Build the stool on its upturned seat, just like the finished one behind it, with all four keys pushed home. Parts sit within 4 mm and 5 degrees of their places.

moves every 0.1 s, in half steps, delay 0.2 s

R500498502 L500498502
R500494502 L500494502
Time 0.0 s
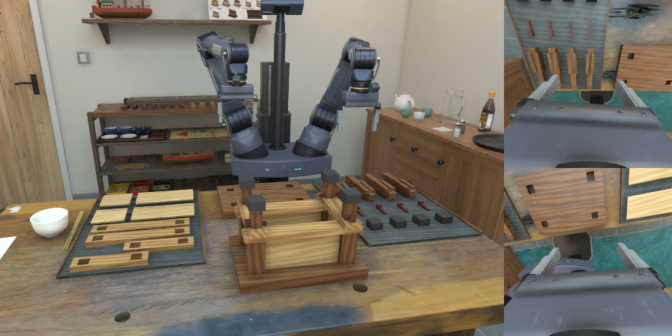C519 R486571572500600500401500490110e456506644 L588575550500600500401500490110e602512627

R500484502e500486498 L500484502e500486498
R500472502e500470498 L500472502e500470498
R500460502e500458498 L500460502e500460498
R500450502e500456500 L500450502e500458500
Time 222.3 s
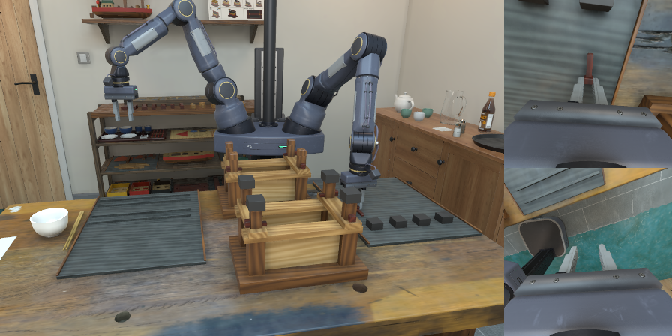C519 R378574590500600500400500504040e432476631 L588638531501600500402501482015e595509564

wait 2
L500482502
L498460502
L491436505
L481418511
L460404519e489432556
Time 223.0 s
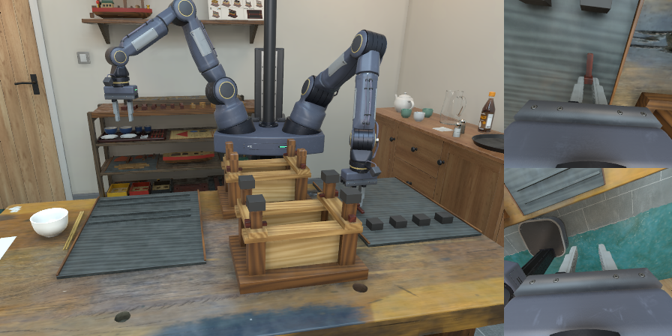C519 R378574590500600500400500504040e432476631 L588634531501600500402501482015e596506566

L443400530
L434400535
L426398536
L426398536
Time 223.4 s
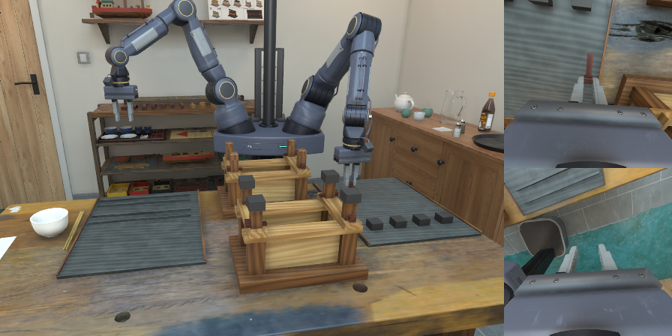C519 R378574590500600500400500504040e432476631 L580615535501600499402501482015e593491578

L428402536
L422406539
L417412541
L407428547
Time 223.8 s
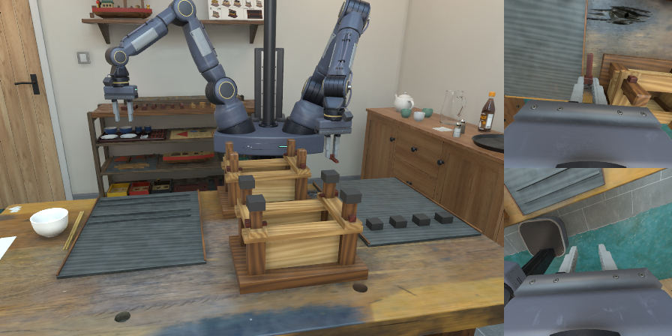C519 R378574590500600500400500504040e431476631 L562590543501600499402501482015e587477597

L398442552
L390464555
L386482555
L384494556500502502500
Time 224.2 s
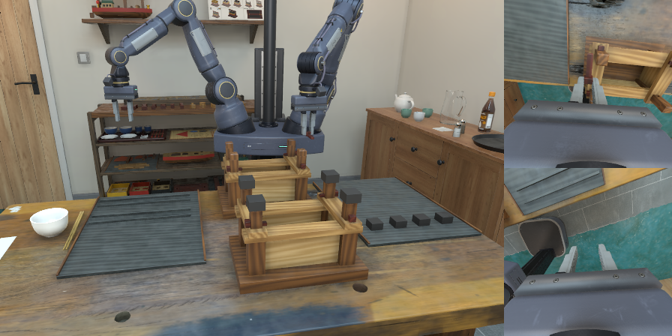C519 R378575590500600500400500504040e431476631 L544577552501600500402501481015e584474603

L384500556
L384506556
L385508558
L385510558
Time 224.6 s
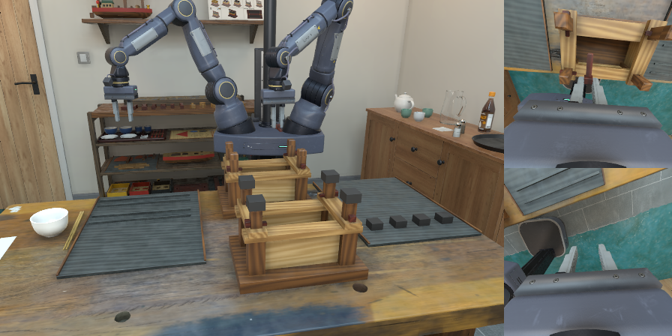C519 R378575590500600500400500504040e431476631 L515575565501600500402501482015e569474599

L386512555
L392516553
L405518547e424522492
L430524534
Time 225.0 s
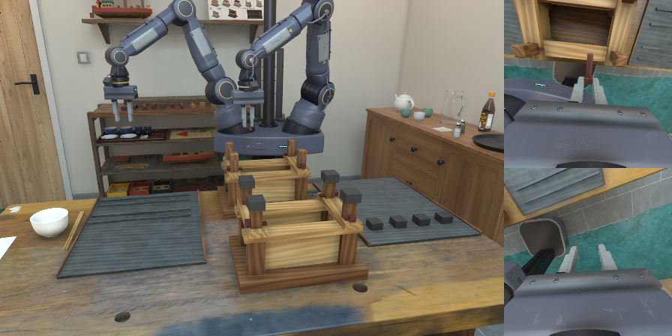C519 R378575590500600500400500504040e432476631 L489577577501600500402501482015e550477597

L456532520
L477540509
L492542501
L499544496
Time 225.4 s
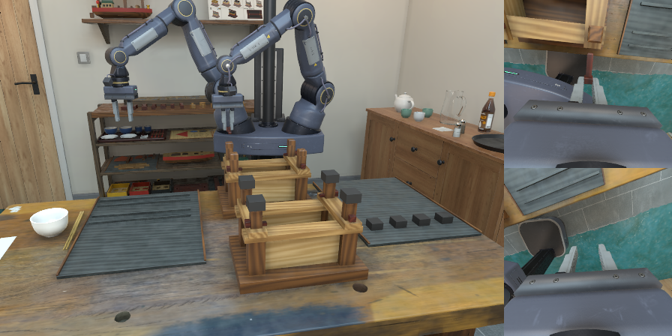C519 R378575590500600500400500504040e432476631 L475584584501600500402501482015e538481595

L503544494
L503544496
L503542496
L503534496
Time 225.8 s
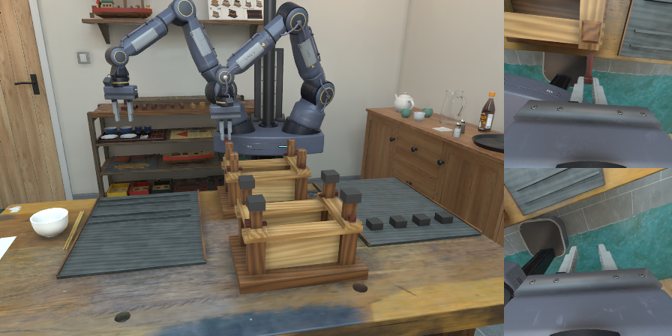C519 R378575590500600500400500504040e432476631 L475594583501600500402500482015e533485593

L504526497
L502516500
L502510502
L502504502
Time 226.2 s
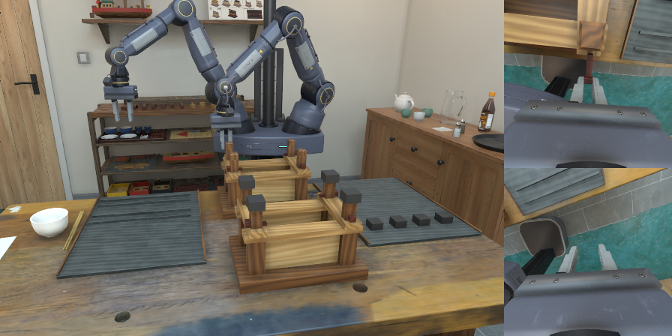C519 R378575590500600500400500504040e432476631 L475601581501600500402500482015e530488591

hold
L502500502
hold
hold
hold
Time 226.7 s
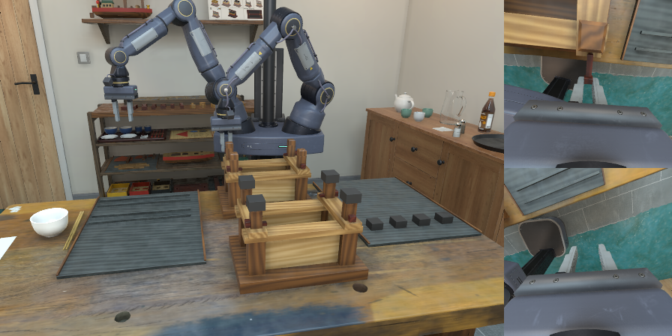C519 R378575590500600500400500504040e432476631 L475602581500600500402500482015e530488591

hold
hold
L504498501
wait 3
L505500495
L509502489500502502500
L508502485
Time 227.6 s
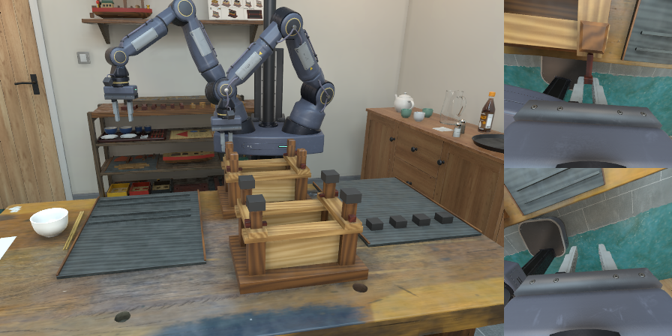C519 R378575590500600500400500504040e432476631 L475602581500600500402500482015e530488591

L506500487
L504498487
L506500487
L506500485
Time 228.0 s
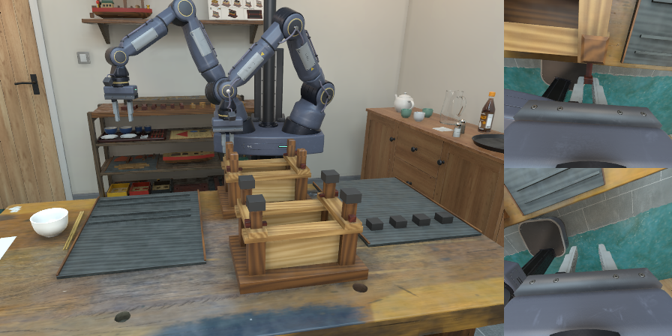C519 R378575590500600500400500504040e432476631 L476603578500600500401500483015e532488589

L504500487
L505500491
hold
hold
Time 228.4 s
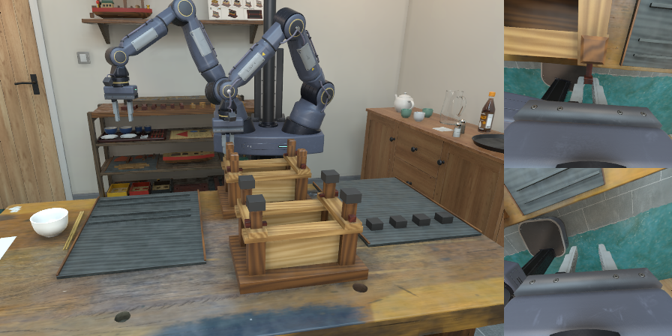C519 R378575590500600500400500504040e432476631 L477602576499600500401500483015e532489588

hold
L502498502500500500500
hold
hold
L502500500
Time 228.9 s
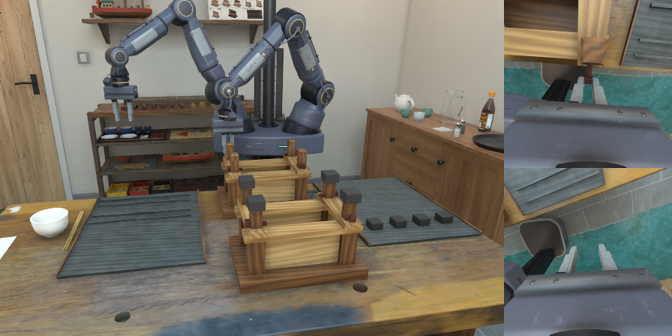C519 R378575590500600500400500504040e432476631 L477602576499600501401499484015e532489588

L502498502
hold
hold
hold
L502498502500500500511
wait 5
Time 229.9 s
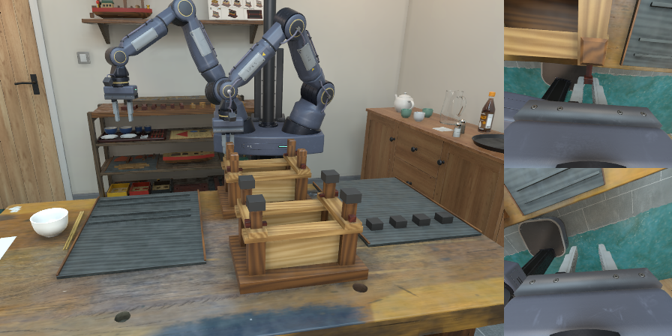C519 R378575590500600500400500504040e432476631 L477602576499600501401500484015e532489588

L502496502498500500540
L502484498498504500540
L503474494498512498540
L503478492498532498540
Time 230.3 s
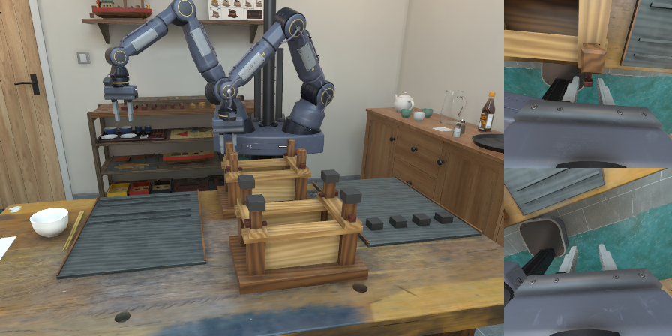C519 R378575590500600500400500504040e432476631 L477602576499600500401500484040e532489588

L503490492500552500534
L505496489500560500500
L505498489500562500500
L503498490500564500500
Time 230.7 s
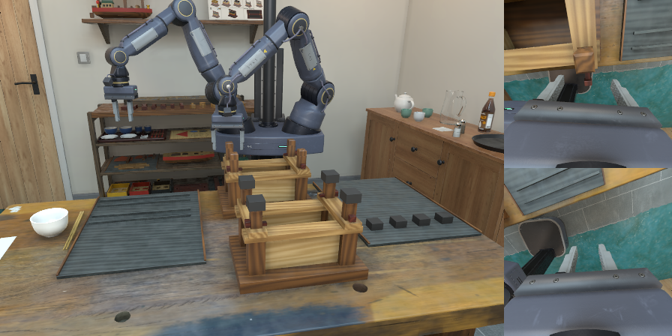C519 R378575590500600500400500504040e432476631 L477598574500600500401500512102e536489585

L502498488500564500500
L504500487500562500500
L504500487500562500500
L504500487500562500500
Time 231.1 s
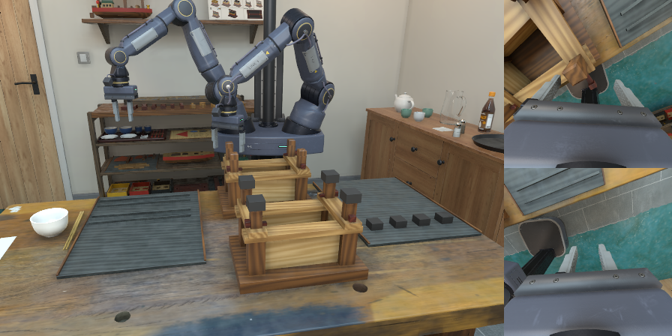C519 R378575590500600500400500504040e432476631 L478598571500600500418500557103e539491579

L503500492500562500500
L502506498500562500500e509520475
L502510502498556500474
L503510504498548500500
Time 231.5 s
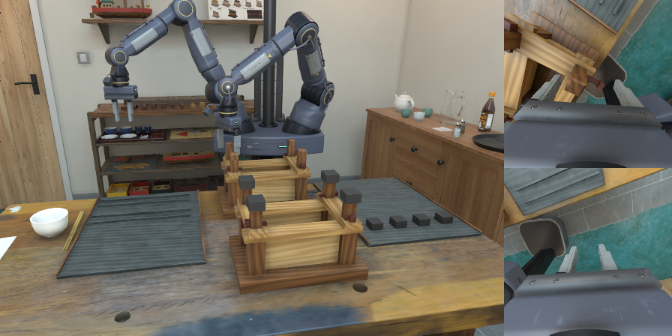C519 R378575590500600500400500504040e432476631 L478598568500600500448500585103e542494575

L501506506500534500460
L501504506500516500500
hold
hold
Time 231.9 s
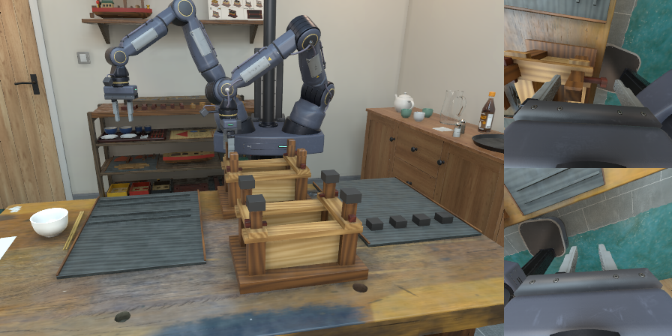C519 R378575590500600500400500504040e432476631 L478600569500600500482500598092e542497572

hold
hold
hold
hold
L502500502500500500506
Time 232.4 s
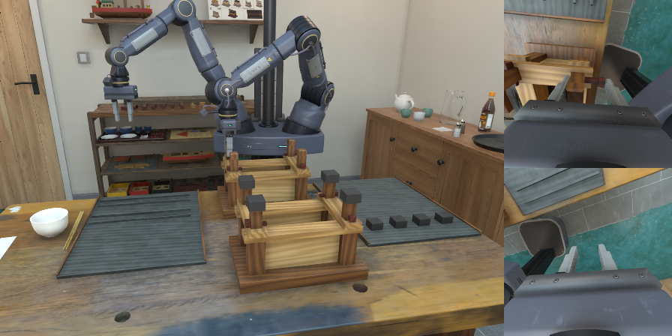C519 R378575590500600500400500504040e432476631 L478600569500600500483500599066e542497572

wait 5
L502500502500500500490
L504500497
L505500495500500500484
L505500493
L503502494500500500485
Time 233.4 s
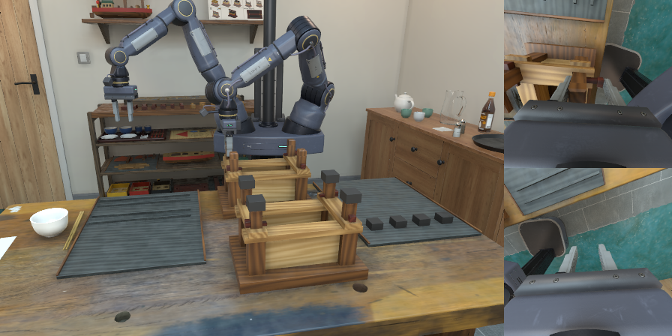C519 R378575590500600500400500504040e432476631 L478600568500600500483500599054e543497571

L503500494
L505500491500500500472
L505500489
L505500491
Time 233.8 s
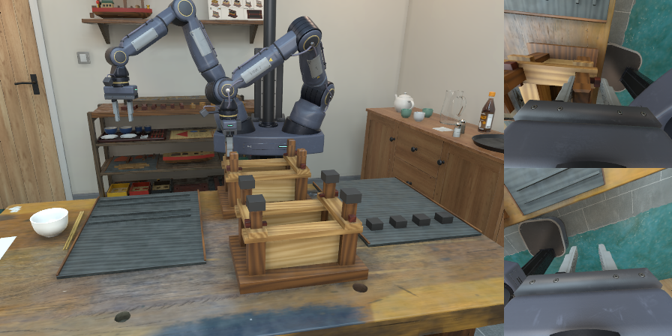C519 R378575590500600500400500504040e432476631 L478600566500600501483499599048e544498571

L503500496
hold
hold
hold
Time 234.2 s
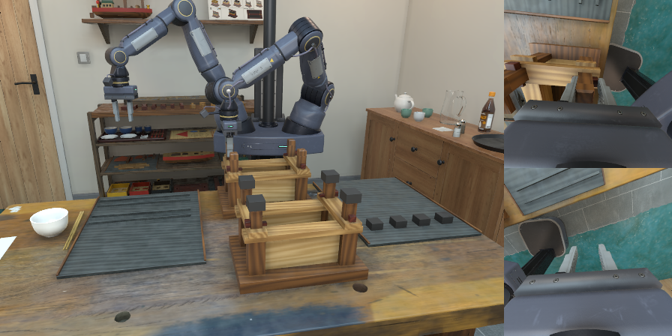C519 R378575590500600500400500504040e432476631 L479601565500600501483499599037e544498570

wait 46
L502498502498500498511
hold
hold
hold
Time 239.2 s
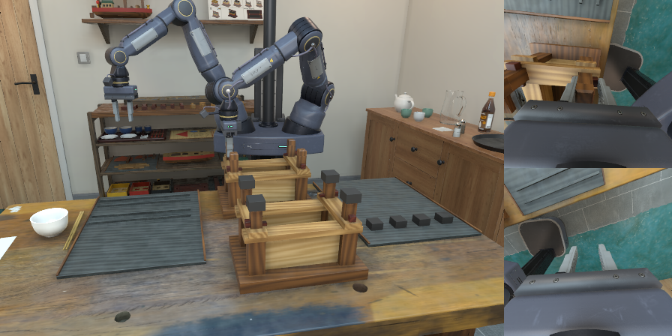C519 R378575590500600500400500504040e432476631 L479601565500600500483500599037e544498570

hold
hold
L500494502
L500478502500500502500
L502452502
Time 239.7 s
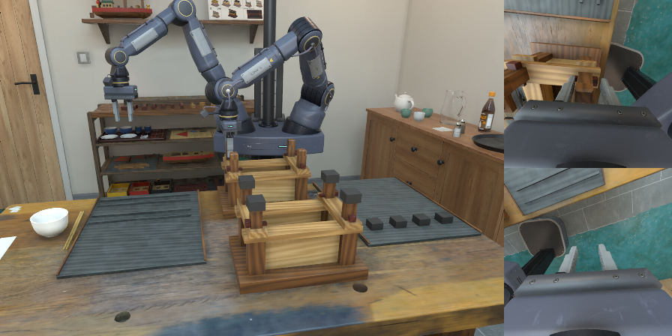C519 R378575590500600500400500504040e432476631 L479600564500600500483500599048e543498571

L504424501
L521414491500500500508e543470517
L557428472498498500500e570470513
L593452453494498501500
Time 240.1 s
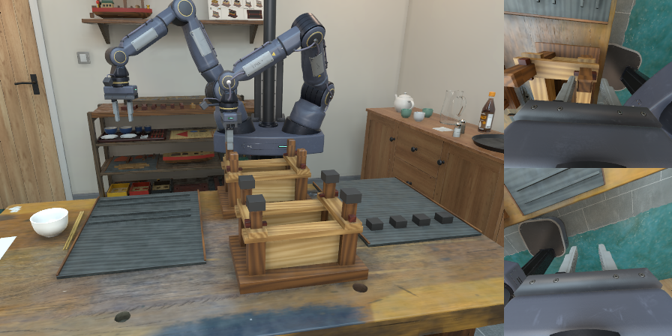C519 R378575590500600500400500504040e432476631 L479588564499600500483500599048e550492574

L608468445494498501500
L613476443494496501500
L613480443492496501500
L612480445492498501500
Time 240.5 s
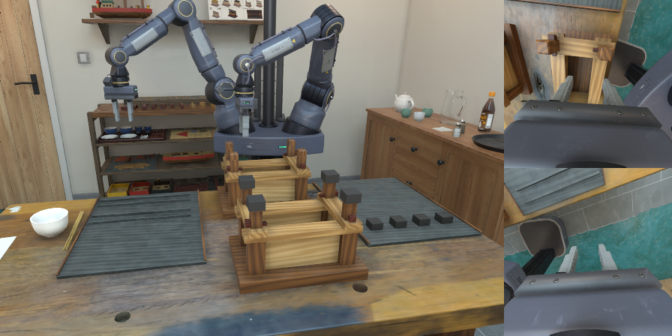C519 R378574590500600500400500504040e432476631 L495579555499600497482503598056e565487577

L614482447494498501500
L618484448496496501500
L617486452496498501500
L617490454496498501500
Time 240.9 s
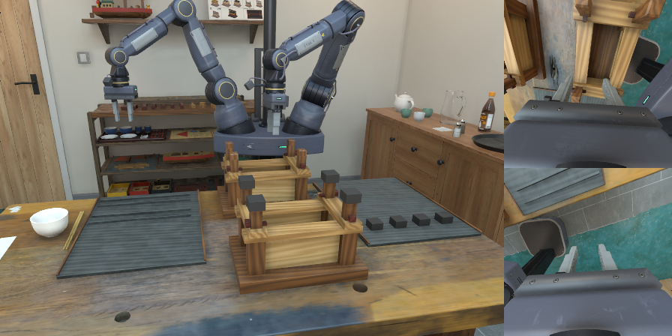C519 R378575590500600500400500504040e432476631 L520575543498600492479508598056e583483584

L617492456496498501500
L620494458e548504526
L620496462
L622500464
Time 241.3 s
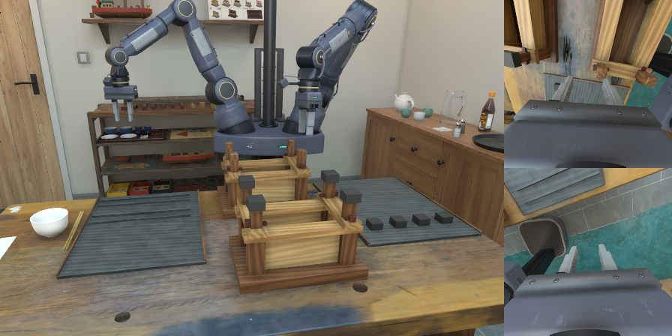C519 R378575590500600500400500504040e432476631 L545573532497599489477510597056e595482592

L623506466
L621514470500500498500
L623524472
L618532474502500498500
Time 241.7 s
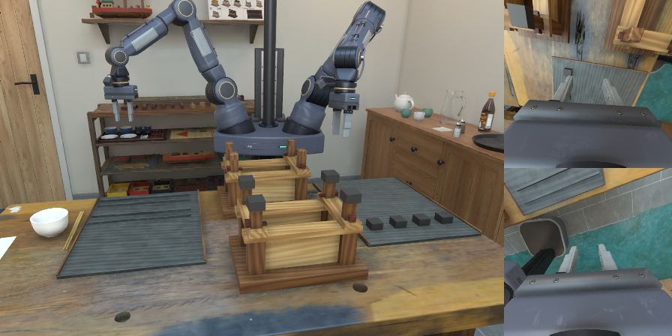C519 R378574590500600500400500504040e431476631 L575573523497599489477510597056e605485596

L614542477502502498500
L612552481504502499500
L611560485504502499500
L607568488504502497500e543554472
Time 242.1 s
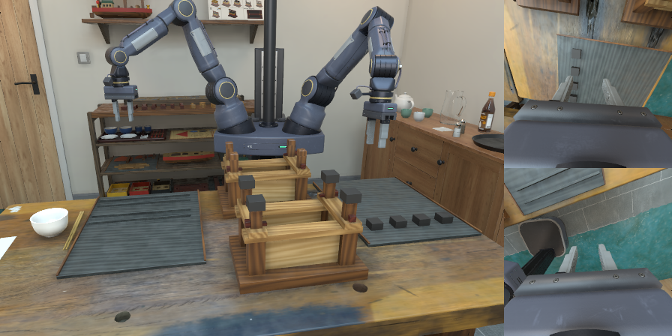C519 R378574590500600500400500504040e432476631 L597580518498599490478509597056e610489594

L601570489504502497500e543560472
L599572489504502497500
L602574491504502497500
L600572491504502497500
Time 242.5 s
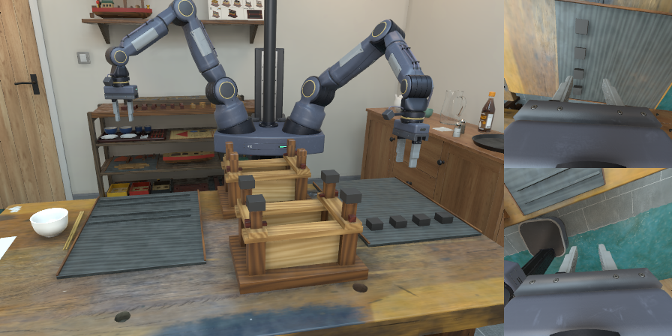C519 R378574590500600500400500504040e432476631 L624597514498600495480505598056e622505586

L598570491504502497500
L590570492504502497500
L568566493504500497500
L546560496502500498500
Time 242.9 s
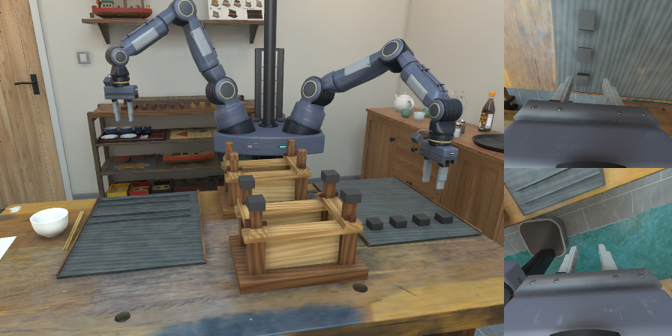C519 R378574590500600500400500504040e432476631 L645613512499600498482502598056e628522580

L522548497
L506534499
L500516500
hold
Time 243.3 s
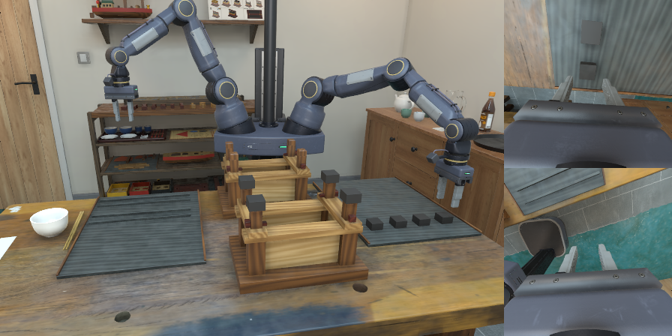C519 R378574590500600500400500504040e432476631 L654624511500600500482500598056e629531577

hold
hold
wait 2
L496498501
hold
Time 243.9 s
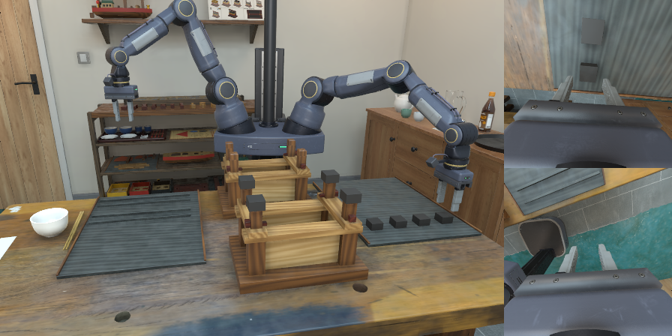C519 R378574590500600500400500504040e432476631 L654626510500600499482501598056e629532577

hold
hold
L498512502
L496526503
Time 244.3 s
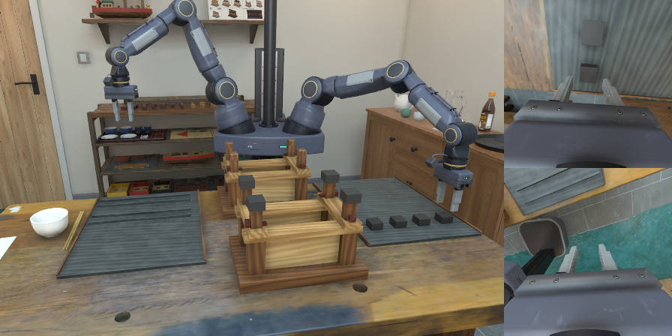C519 R378574590500600500400500504040e432476631 L654626510500600499482501598056e629532576

L496538503
L498542500
L500536500
L498528502
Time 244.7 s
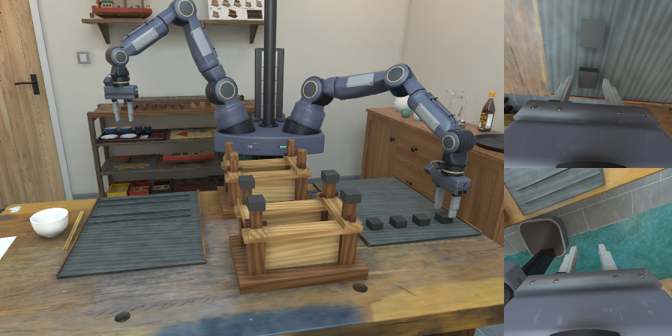C519 R378574590500600500400500504040e432476631 L653634510500600500482500598056e629537575

L498514502
hold
hold
L500498502502500500460
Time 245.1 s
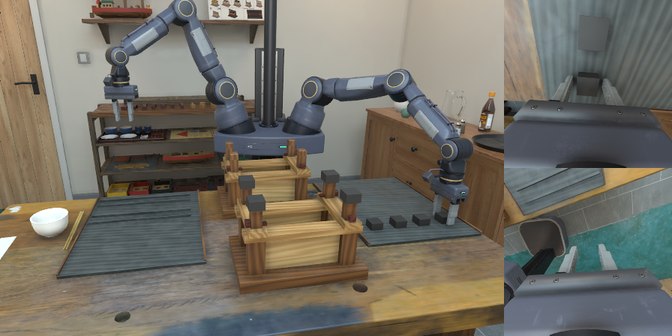C519 R378574590500600500400500504040e432476631 L653638510500600499482501598056e629540574

L500498502502500500460
L500498502500500500460
L500498502
hold
L498498500500500500460
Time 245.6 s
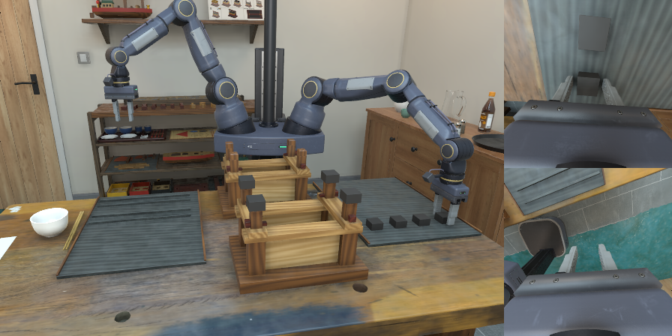C519 R378574590500600500400500504040e432476631 L653638510500600500482500598054e629540574

L498498500500500500490
L500498502500500500490
L500498502500500500490
hold
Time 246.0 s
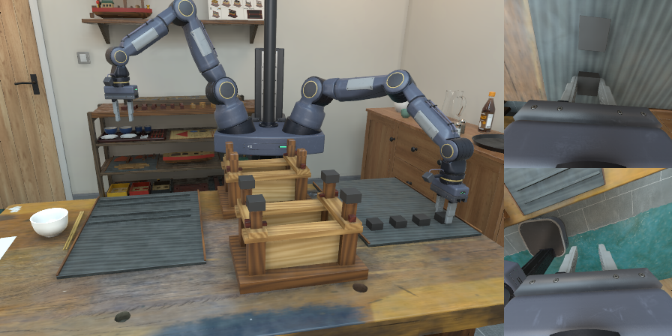C519 R378574590500600500400500504040e432476631 L653638510500600500482500598037e629540574

hold
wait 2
L500480502
L498460502
L490436503
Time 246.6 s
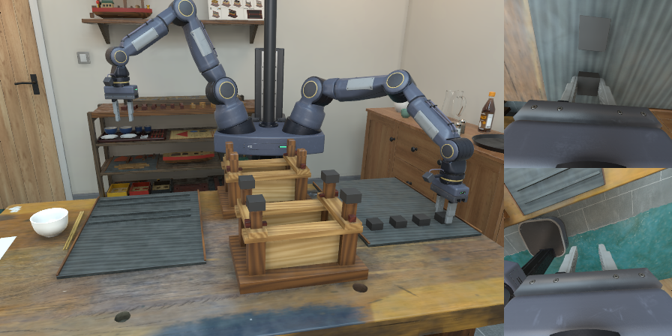C519 R378574590500600500400500504040e432476631 L653638510500600500482500598037e629540574

L477416509
L457402514e492416529
L440398518e486410534
L428396522
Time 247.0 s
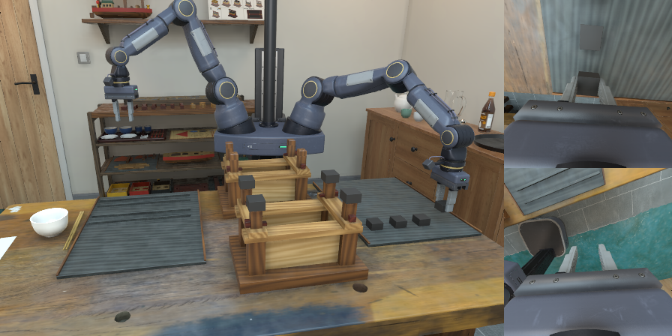C519 R378574590500600500400500504040e432476631 L650623511500600500482500598037e628525578

L422394522
L423398524
L421396525
L415404525
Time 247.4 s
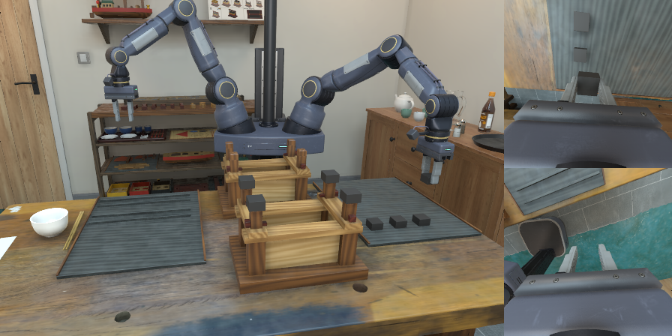C519 R378574590500600500400500504040e431476631 L634600516501600500482500598037e622505586

L407414526
L395432530
L385450533
L381474534
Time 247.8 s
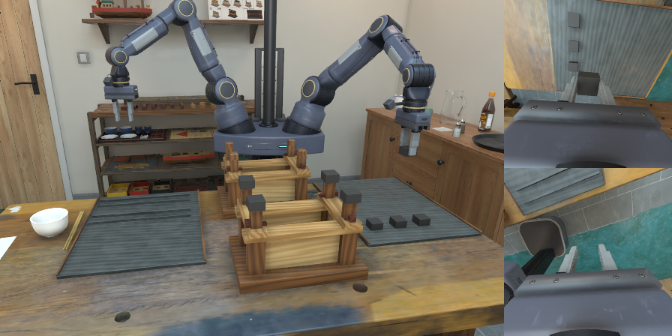C519 R378574590500600500400500504040e431476631 L618583520501600500482500598037e616494593

L379490534500502502500
L373498535e476486503
L377500534e477490495
L375504535e472492486
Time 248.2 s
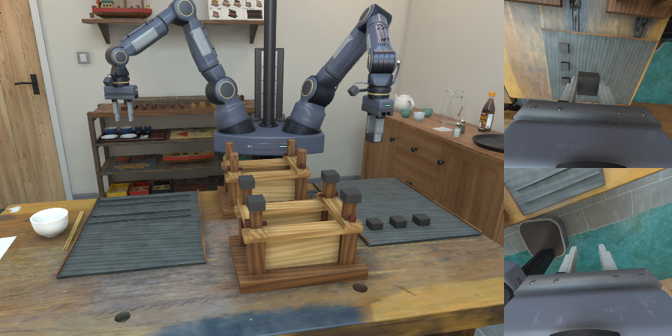C519 R378574590500600500400500504040e431476631 L592576527500600500483500598037e608486597

L374506537e469494478
L378506536e466498472
L381508534e463502467
L401514529
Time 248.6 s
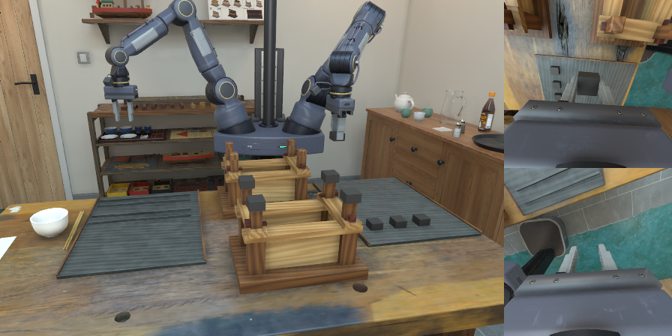C519 R378574590500600500400500504040e432476631 L561577536500600500483500599037e600484593

L428520522
L459524513
L485524506
L498518502
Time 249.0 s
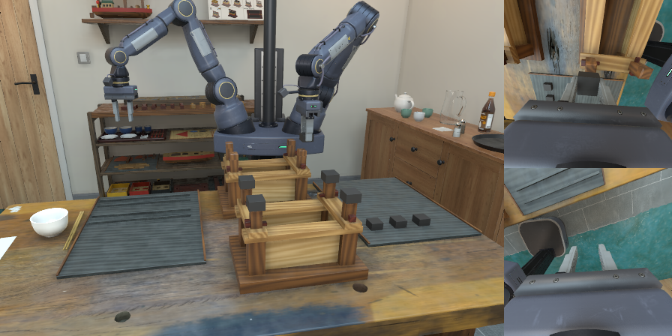C519 R378575590500600500400500504040e432476631 L541581541500600500483500599037e593485586

L500512502498500500500
hold
L502502502
hold
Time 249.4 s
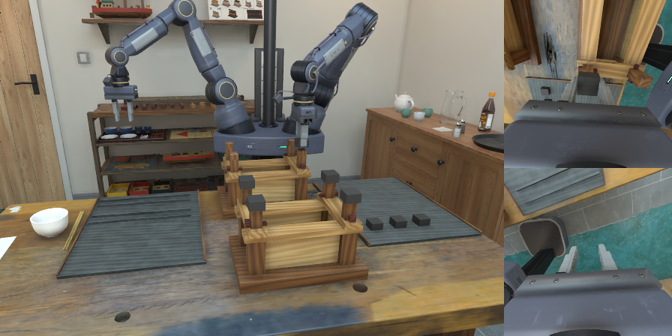C519 R378574590500600500400500504040e432476631 L540584541500600500483500598037e592486585

hold
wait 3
L504498503
hold
hold
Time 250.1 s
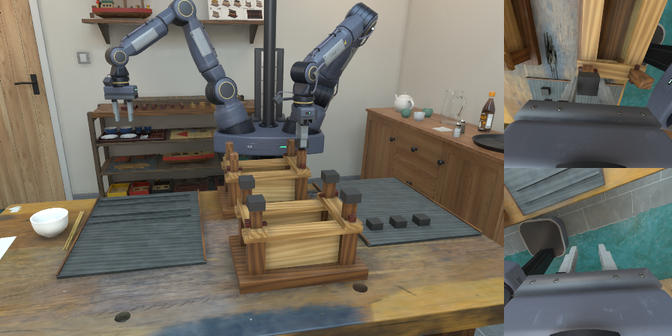C519 R378575590500600500400500504040e432476631 L540585541500600499483501598037e592486584

hold
L502508500
L502516500
L502520502
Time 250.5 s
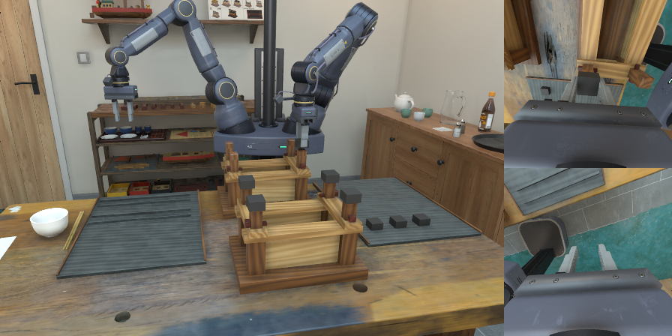C519 R378575590500600500400500504040e432476631 L541585541500600499483501598037e593486585

L502520502
L502520502
L502516502
L502510502
